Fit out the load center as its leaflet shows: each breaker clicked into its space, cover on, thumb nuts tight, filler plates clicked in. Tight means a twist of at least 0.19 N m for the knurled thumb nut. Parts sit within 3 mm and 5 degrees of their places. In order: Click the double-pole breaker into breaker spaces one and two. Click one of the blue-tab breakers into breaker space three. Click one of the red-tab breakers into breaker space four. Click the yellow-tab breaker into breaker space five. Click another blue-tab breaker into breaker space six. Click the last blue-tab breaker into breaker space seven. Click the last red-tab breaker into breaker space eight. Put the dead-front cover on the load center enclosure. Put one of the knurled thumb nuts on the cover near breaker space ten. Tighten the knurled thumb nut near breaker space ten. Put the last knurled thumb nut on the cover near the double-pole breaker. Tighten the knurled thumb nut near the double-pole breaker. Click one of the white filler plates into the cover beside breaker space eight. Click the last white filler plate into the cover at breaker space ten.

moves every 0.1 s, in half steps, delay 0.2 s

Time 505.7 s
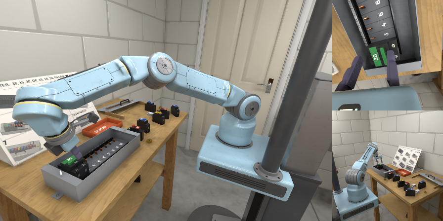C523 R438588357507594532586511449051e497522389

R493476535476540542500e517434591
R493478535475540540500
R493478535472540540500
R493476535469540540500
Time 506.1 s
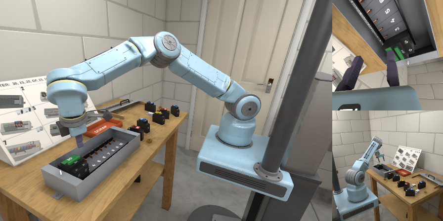C523 R437583364485597518563523426051e501508408

R492476533467538536500
R492478533465538533500
R493476535464536532500e535462554
R494476536461536531500e539458543
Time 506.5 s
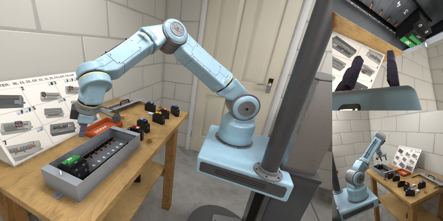C523 R435578371461592503532516407051e508497421

R495478534462532526500e540460528
R497480530467528522500
R500482530469528518500
R510482537467532512500e538466507
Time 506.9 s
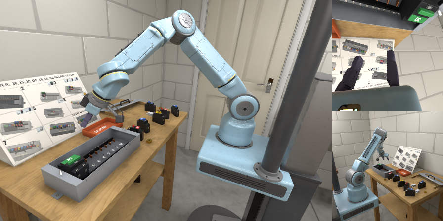C523 R434574379443582491508494400051e516489428

R519482546468536506500e538468512
R528482556467542499500e543468521
R537484564466548495500e546470529
R545484571465552493500
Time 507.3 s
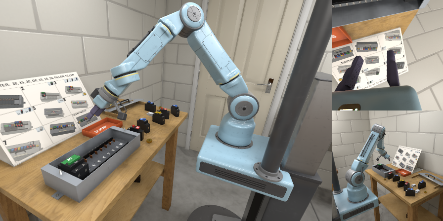C523 R438570388436576488483470406051e524482431

R546484570467550492500
R545486569467550492500
R544488567467550492500
R542498564464548492500
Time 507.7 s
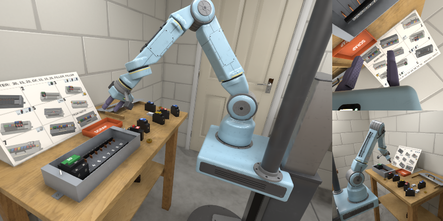C523 R448566404436577493448451430051e536475437

R538508559460544492500
R532520554454538491500
R530528548450534489500
R529532546448532486500
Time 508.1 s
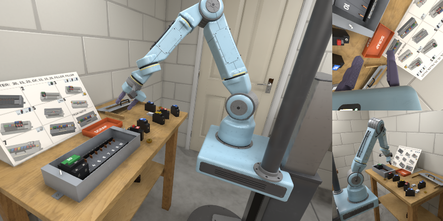C523 R456567416439578490427439468051e543473444

R527534544449530485500
R525532541454528484500e512542605
R524528540457526485500e518558623
R523528542455526483500e526576634
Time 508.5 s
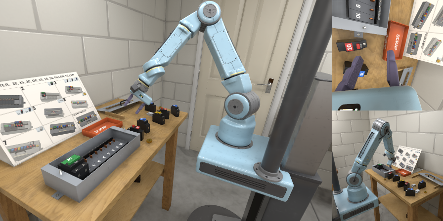C523 R462574426443578475418443508051e546478460

R525530541453528480500e533594640
R526530543452530478500e540604632
R527530544452530475500e544610619
R525530541455526476500
